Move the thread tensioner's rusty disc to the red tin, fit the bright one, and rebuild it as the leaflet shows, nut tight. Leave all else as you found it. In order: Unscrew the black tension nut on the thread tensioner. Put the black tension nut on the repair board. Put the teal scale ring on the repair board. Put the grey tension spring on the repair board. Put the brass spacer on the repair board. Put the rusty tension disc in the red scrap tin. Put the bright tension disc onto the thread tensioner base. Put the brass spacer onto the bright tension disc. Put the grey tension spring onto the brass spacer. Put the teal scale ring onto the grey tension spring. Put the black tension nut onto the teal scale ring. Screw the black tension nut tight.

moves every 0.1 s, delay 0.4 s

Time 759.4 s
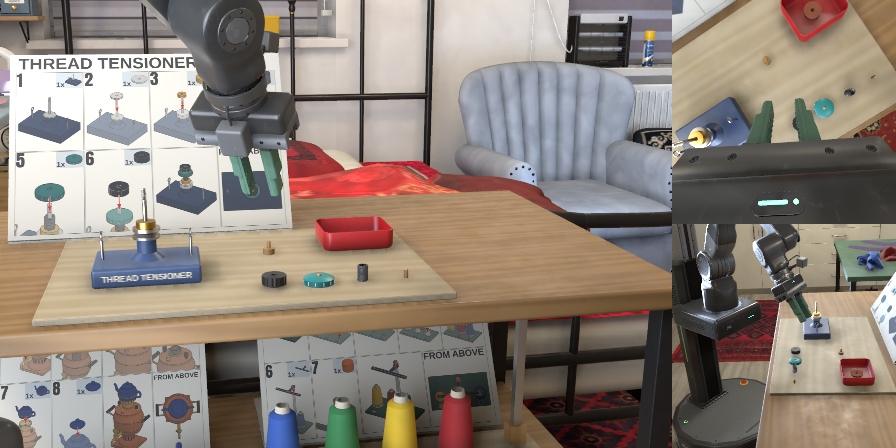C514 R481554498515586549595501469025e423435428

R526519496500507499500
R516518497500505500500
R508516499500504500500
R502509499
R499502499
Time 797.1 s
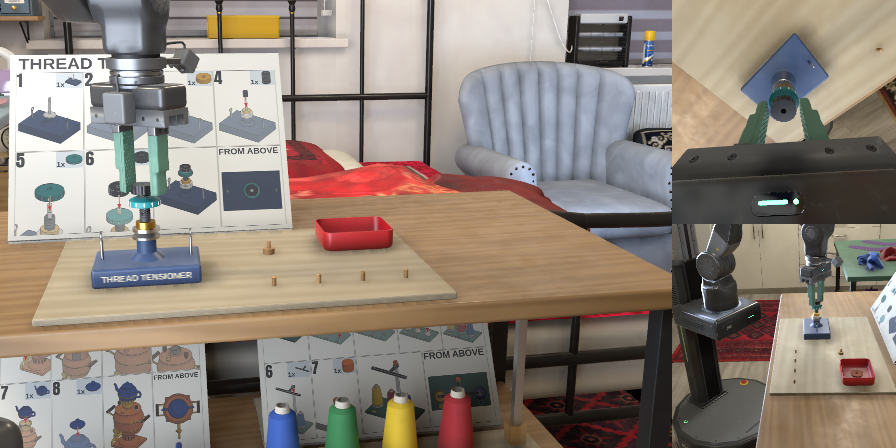C514 R442554499500600500589499454036e409436436

R500499499500504500500
R500499499500523500500
R500499499500543500500
R500499499500552500500
R500499499500554500500
R500499499500554500500
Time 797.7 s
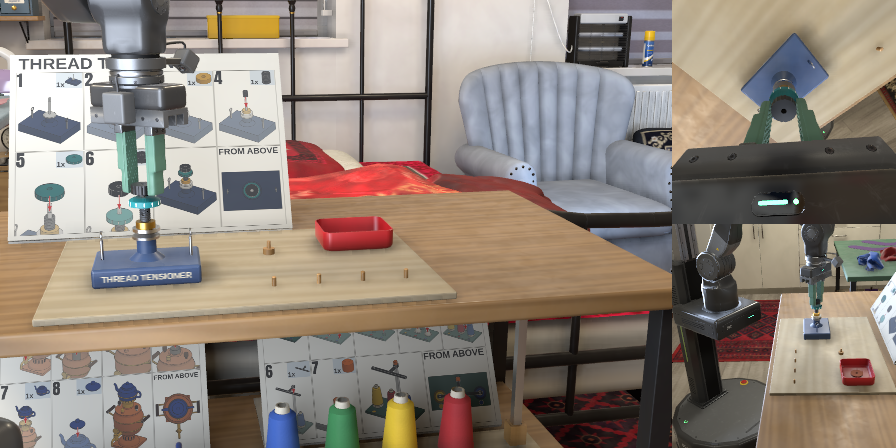C514 R442554499500600500588499452028e409436436

R500499499500554500500
R500499499500555500500
R500499499500555500500
R500499499500554500500
R500499499500554500500
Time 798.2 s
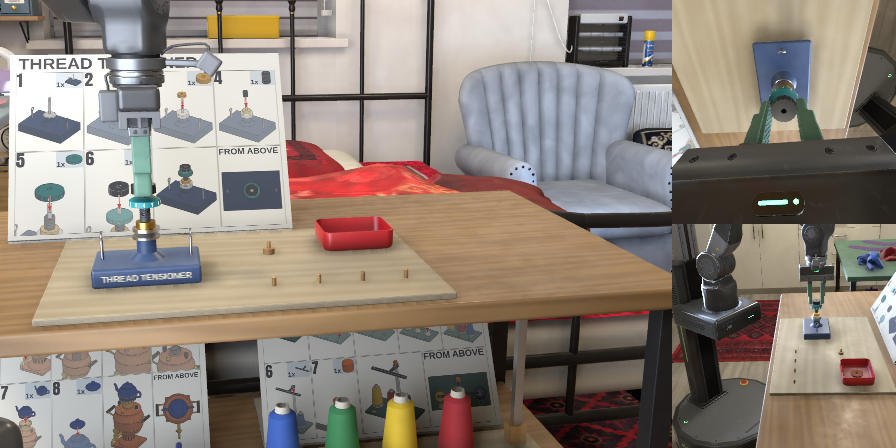C514 R442554499500600499513499401028e409436436

R500499499500554500500
R500499499500554500500
R500499499499554500500
R500499499499554500500
R500499498500554500500
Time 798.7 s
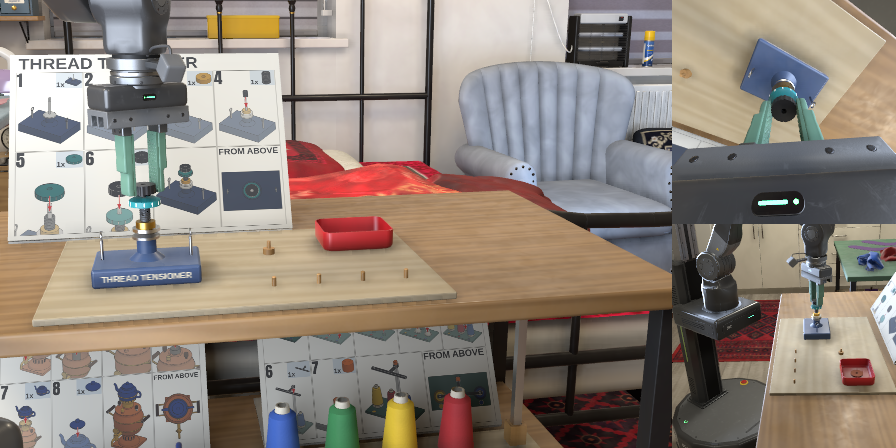C514 R442554500500600500421500439028e409436436

R500499498500554500500
R500499498500554500500
R500499498499554500500
R500499499499555500500
R499499499499555499500
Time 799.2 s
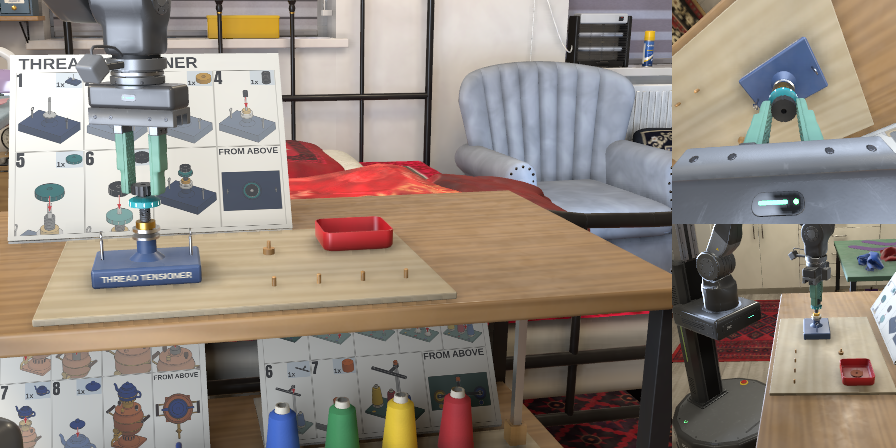C514 R442554500500600500407500537028e409436436

R499499499499554499500
R499499499499554500500
R500499499499554500500
R500499499499554500500
R499499499499554500500
